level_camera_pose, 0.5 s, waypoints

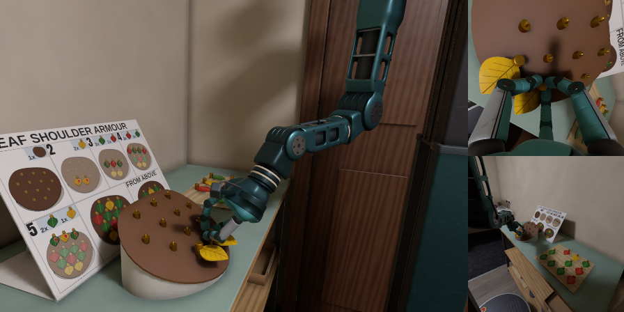R -39 284 551, -63 73 27, 1 -33 94, 8, tips 0 -16 151, 6 3 151, -12 7 151. Base. Camera 356, 1 22 98, 100 -5 0
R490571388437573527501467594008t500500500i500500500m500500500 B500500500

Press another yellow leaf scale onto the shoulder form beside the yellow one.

R490570388439574527501466594000t500513493i482490488m519489489
